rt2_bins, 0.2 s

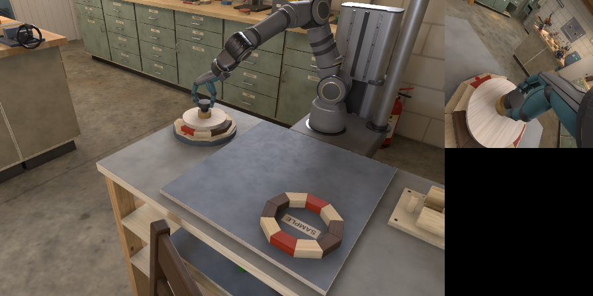R 446 -271 99, 0 1 -100, 22 -98 -1, 35, tips 11 15 104, 18 63 105, 3 63 105. Base. Camera 1136 350 535, -66 -52 -55, -63 78 1

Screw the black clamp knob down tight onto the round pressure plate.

0 128 128 128 128 129 95 190 128 128 128 128 128 128 128 128 128 128 128 128
